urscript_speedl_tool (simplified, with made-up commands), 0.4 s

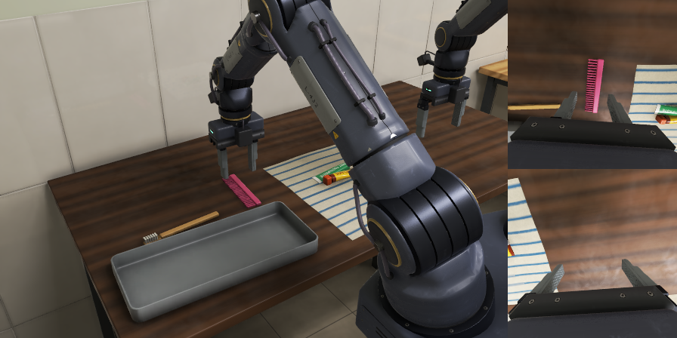R 442 520 1065, 0 100 0, 88 0 47, 110. L -48 540 916, 0 100 0, 89 0 46, 57. Base. Camera 603, -1 51 86, 100 3 0

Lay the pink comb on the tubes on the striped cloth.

right: speedl(in_tool([0.000, 0.000, 0.000, 0.00, 0.00, 0.00]), a=5)
right: rq_move(0)
left: speedl(in_tool([0.000, 0.004, 0.049, 0.00, 0.00, 0.00]), a=5)
left: rq_move(122)
set_base([0.000, 0.000, 0.000])
